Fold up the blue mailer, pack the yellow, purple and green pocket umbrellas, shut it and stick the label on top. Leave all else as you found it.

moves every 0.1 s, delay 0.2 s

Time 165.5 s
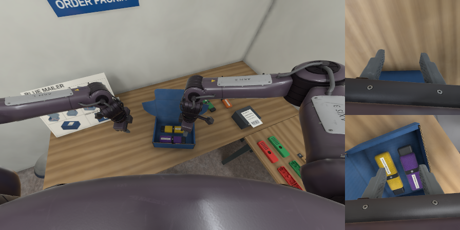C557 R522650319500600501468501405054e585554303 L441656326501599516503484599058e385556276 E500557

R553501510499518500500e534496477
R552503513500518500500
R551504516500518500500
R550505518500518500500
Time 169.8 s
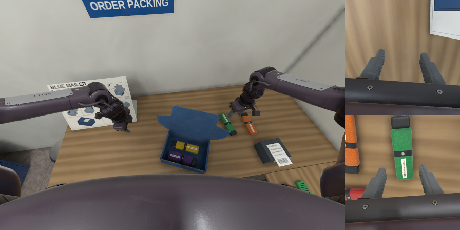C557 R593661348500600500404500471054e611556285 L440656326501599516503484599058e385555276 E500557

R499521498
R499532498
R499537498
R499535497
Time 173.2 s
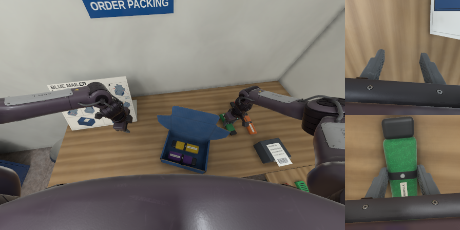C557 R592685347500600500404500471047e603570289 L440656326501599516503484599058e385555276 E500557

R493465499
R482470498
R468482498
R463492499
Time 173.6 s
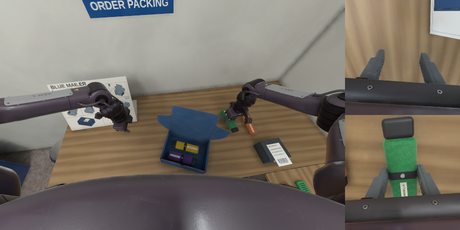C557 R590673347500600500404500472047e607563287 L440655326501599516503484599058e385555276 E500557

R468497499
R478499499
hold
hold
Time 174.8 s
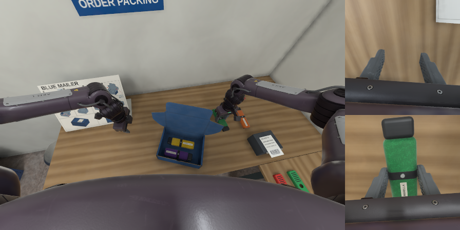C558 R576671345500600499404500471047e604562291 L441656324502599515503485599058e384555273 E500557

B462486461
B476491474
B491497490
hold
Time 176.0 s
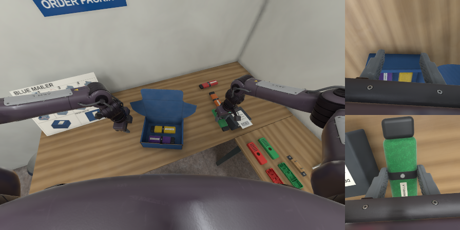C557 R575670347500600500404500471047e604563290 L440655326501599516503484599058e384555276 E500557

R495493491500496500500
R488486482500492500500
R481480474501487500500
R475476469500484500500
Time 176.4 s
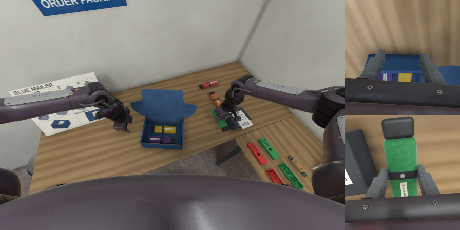C557 R573669345500600500405500467047e605562289 L440656326501599516503484599058e385555276 E500557

R470475466500483500500
R468477467500484500500
R468481470499485500500
R471484476499487500500e494494507
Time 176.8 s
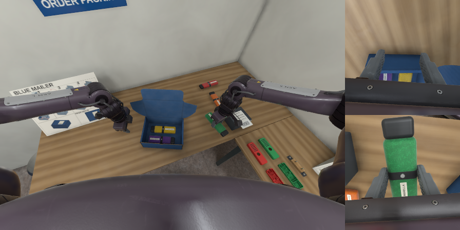C557 R562659332500600501416500446047e610558286 L440655326501599516503484599058e385555276 E500557

R477489483500491500500e494495507
R481493488500493500500e492498508
R475493488500492501500e486500512
R465491487500489501500e480499517
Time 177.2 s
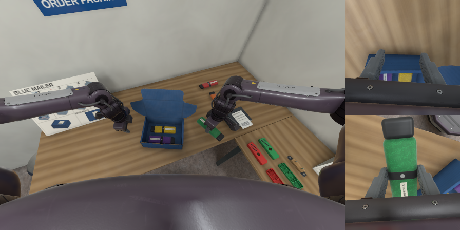C557 R551653322500600500426500432047e609555287 L440656326501599516503484599058e385555276 E500557

R457491488500487500500e472501522
R452492489500485500500e464501525
R449494492500485500500e459495526
R449496496500485500500e454491525
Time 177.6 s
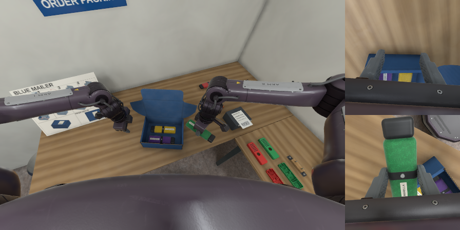C557 R534650317500600500440500420047e601555294 L440655326501599516503484599058e385555276 E500557

R449500500500484500500e449495522
R450503503500485501500e452501516
R457504505500486501500
R465505506501488501500
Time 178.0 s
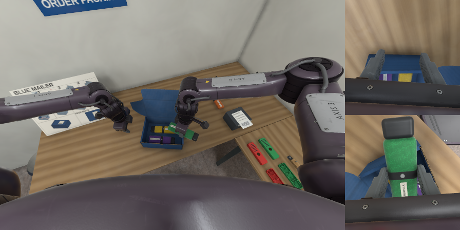C557 R512650316500600500460500408047e581553304 L441656326501599516503484599058e385556276 E500557

R475505506501491500500
R481505507500492500500
R477507511500490501500
R471510515500488501500
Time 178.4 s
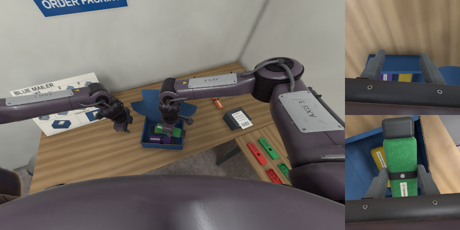C557 R497653319500600500476500403047e565555307 L441656326501599516503484599058e386556276 E500557

R473509515501489500500
R481507512501491500500
R491503506
hold
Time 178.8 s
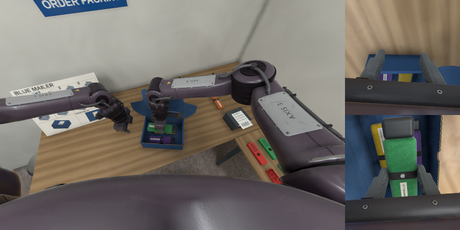C557 R486658325500600500493500400047e552558307 L441656326501599516503484599058e386556276 E500557

hold
hold
hold
hold
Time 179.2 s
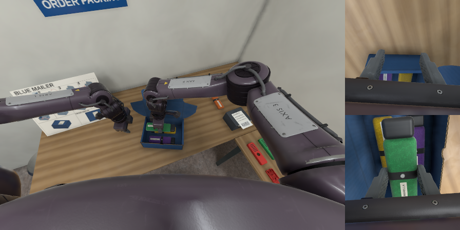C557 R484658326500600500495500400047e549558307 L441656326501599516503484599058e385556276 E500557

R501499499
R502499499
hold
hold
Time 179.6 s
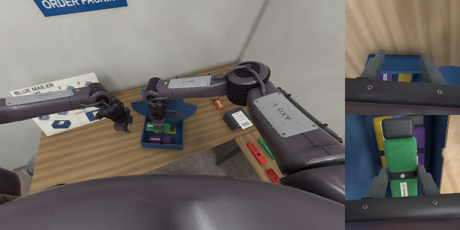C557 R485658327500600500495500400047e549558307 L441656326501599516503484599058e386556276 E500557

R501499499
hold
R501505499
R501515499
R501526499
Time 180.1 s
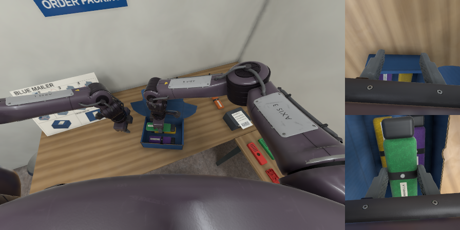C557 R485659327500600500495500400047e549558307 L441656326501599516503484599058e386556276 E500557

R501534499e486518496
R501533499
R501526499
R501519498
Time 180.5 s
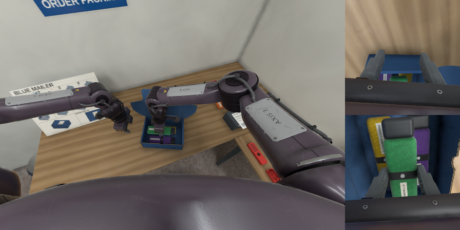C557 R485671327500600500495500400047e546563305 L441656326501599516503484599058e385555276 E500557

R501514498
R501509499
hold
hold
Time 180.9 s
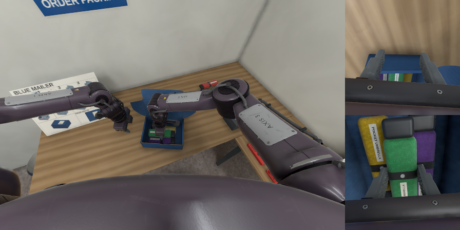C557 R485679327500600500495500400047e543569304 L441656326501599516503484599058e385555276 E500557

hold
R501499499
hold
hold
hold
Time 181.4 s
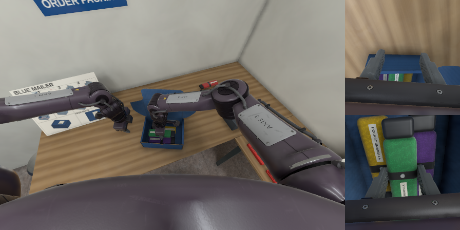C557 R485679327500600500495500400047e543570303 L441656326501599516503484599058e386556276 E500557

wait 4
R501499499500500500513 L508501498498500496522
L515503497496501492500
L520504496495502489500
R501497499 L523505496494502488500
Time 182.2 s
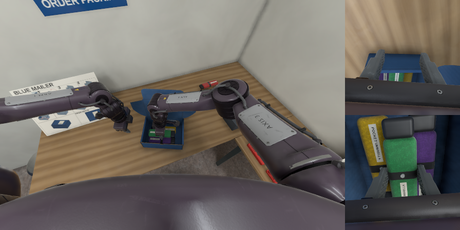C557 R485679327500600500495500400047e543570303 L442656326504599515503485599058e385556276 E500557

R501489499 L524505496493502487500
R501479499 L523505496493502487500
R501466499 L520504496494501489500
R502456499 L517503497496501491500
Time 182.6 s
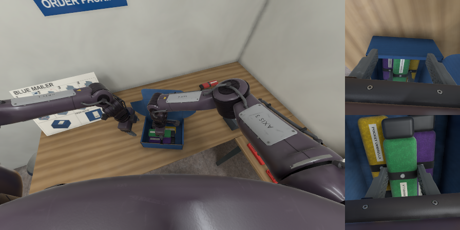C557 R485678327500600500495500400047e544569304 L451658325521598505504494600080e386558277 E500557

R506456497501500502500 L510501498
R511462495502501505500e530478506
R516475494503503507500 L501499499500500500500
R518486492503504508500
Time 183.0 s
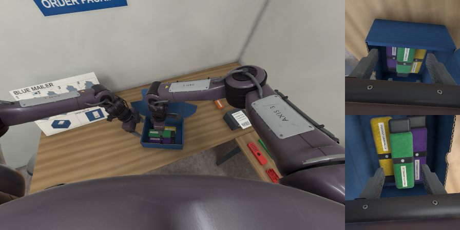C557 R486661326499600501495501400060e551559307 L458660324534594498505500600080e388561278 E500557

R523491491504504509500
R529491491504504512500
R537491492505505514500
R543492494505506515500
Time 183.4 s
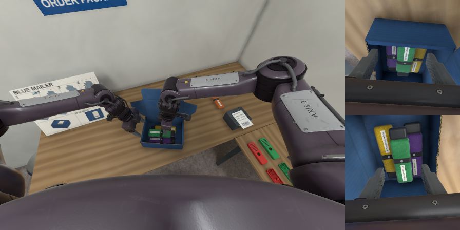C557 R493652323487599507489505401060e570555307 L458660324534594498505500600080e387561278 E500557

R547492497505506516500e572499458
R549493502505505516500
R549495508505505515500
R548497513504505514500
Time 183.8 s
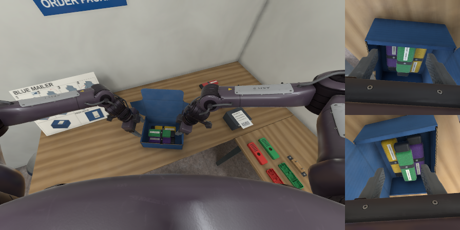C557 R511649321466593516479509403060e601555294 L458660324534594498505500600080e387561278 E500557

R546497521503504513500
R542497527503504513500
R536498535503504513500
R529499540503504513500
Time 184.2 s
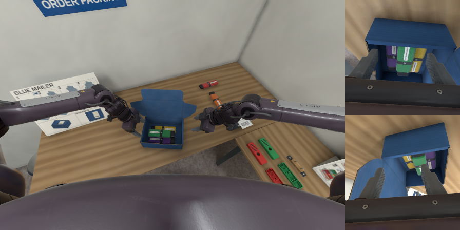C557 R531648328448582524471509405060e621556272 L458660324534594498505500600080e387561278 E500557

R518499546503504513500e493506512
R507499547503503513500
R493499542502503513500
R481500531502503513500
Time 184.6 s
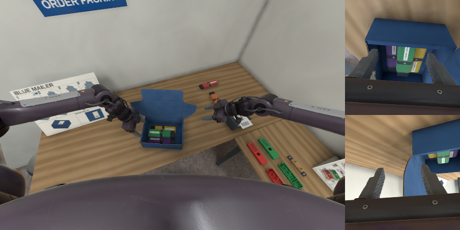C557 R544647346434569530464506407060e623558269 L458660324534594498505500600080e387561278 E500557

R476499519502503512500
R478499509502503510500
R486499502
hold
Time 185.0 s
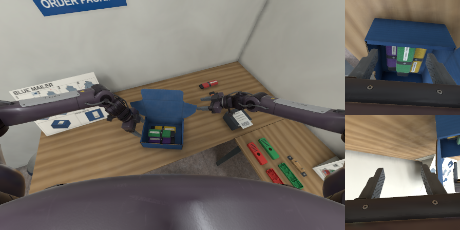C557 R538647360423554534460501409060e617565276 L458660324534594498505500600080e387561277 E500557

hold
hold
R498499497500500501500 L500506499
R497499496 L500512499
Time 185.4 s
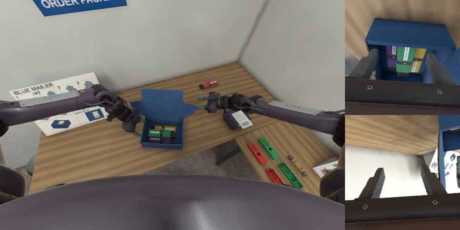C557 R534647361422550536458500409060e615567277 L458660324534594498505500600080e387561278 E500557

R496499495500500500500 L499513499
R496499495 L499510499
L500509499
R500499497 L500508499
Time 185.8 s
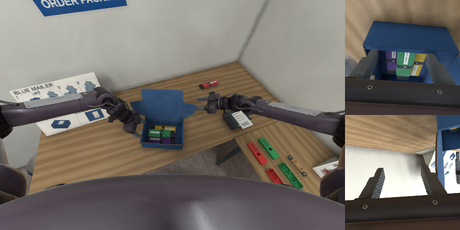C557 R533647360421550536458500409060e616567277 L457664324534594498505500600080e388563278 E500557

R499499489500498500500 L500504499
R497500479500496500500
R493500473500494500500e505495495
R490499471500492500500e503494498 Le503499504
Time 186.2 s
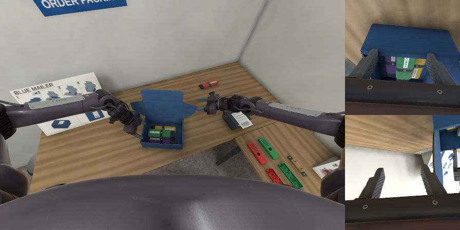C557 R532647358421550535459500409060e616567276 L458667324534594498505500600080e388564279 E500557

R483499473500489500500
R477499477500486500500
R470498485500485500500
R466499492500485500500
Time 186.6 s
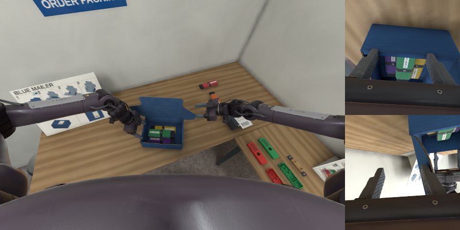C557 R528647346417550526470500405060e618565275 L457667325534594498505500600080e388563279 E500557

R464499498500487500500
R465499501500491500500
R469498502500496501500
R475499503
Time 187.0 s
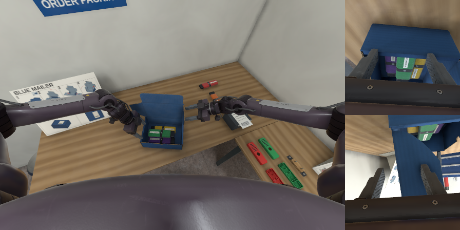C557 R516647342414550508491500400060e611566283 L458667324534594498506500600080e388563279 E500557

R486499502500500500500
hold
hold
hold
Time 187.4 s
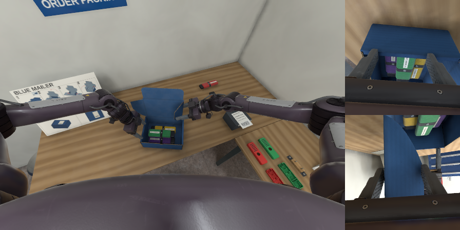C557 R505647343413550504496500400060e605568288 L458667324534594498506500600080e389563279 E500557

hold
hold
R499500500
hold
hold
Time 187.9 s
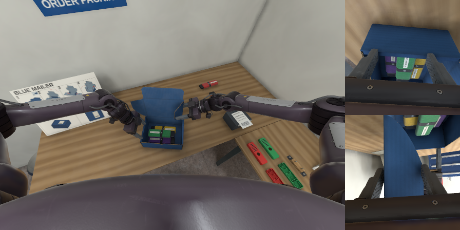C557 R505647343413550504495500400060e605568288 L458667325534594498506500600080e389563280 E500557

R500500500
hold
R499500500500500500495 L500503499500499500495
R499500502
R498500504
R498499504
R499499504 L499504499500500501495
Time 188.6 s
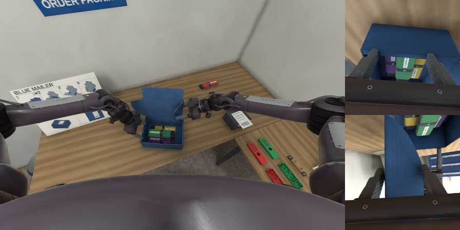C557 R505647344413550504496500400060e605568288 L458667325535594498505500600080e389563279 E500557

R499499505
R499500505 L499502499500499500495
R499500503500501500495 L495494499500499497500
L490485499500499493495
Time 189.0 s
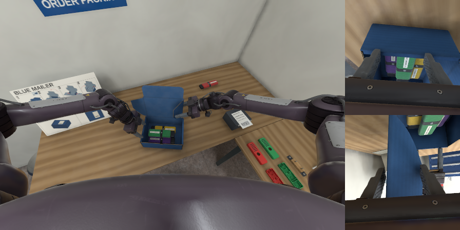C557 R505647346413550504496500400055e603569290 L458667325534594498506500600072e389563280 E500557

R499499499500500500495 L486478503501498489500
L483477506501497486500
R500499499501500500495 L482480509500495484500
L481484510500494483500
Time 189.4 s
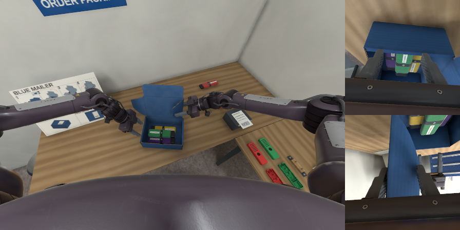C557 R504647346413550504495500400046e603569289 L454661325543590499503499600063e384561273 E500557

R500500499500500500495 L481486511501494483500
L481486511501494483497
R501499499500501500495 L481486510501494483500
Re498496503 L481486511501493483500
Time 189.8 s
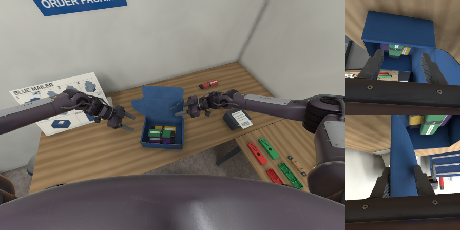C557 R505647346413550504496500400036e603569289 L446654330564577504495499600063e379560264 E500557

R501499499500500500495 L482485517502493484500
L484485524502492485500
R500500500500500500495 L491487536501492490500
L497490545500492496500
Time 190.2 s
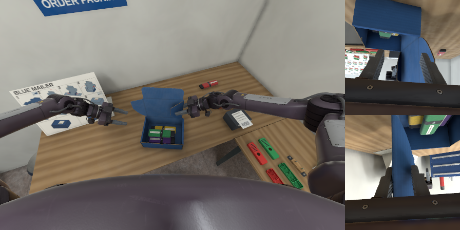C557 R505647346413550504495500400027e603567290 L437648336580558513485499599060e377562260 E500557

R501500500500500500495 L501492548500492499500
L504493543500492500500
R501499499501501500495 L513495530501494500500
R501499498 L522497516501497501500e509502512
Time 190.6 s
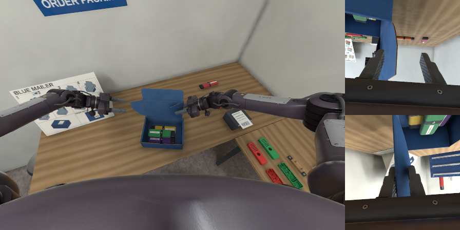C557 R504647346413550504496500400018e603567290 L434643354584550523473500596060e382566267 E500557

R501499498500500500496 L523498502500499501500
L520497491500501500500
R501499499500500500497 L512499478500503500500
L506500470500506500500
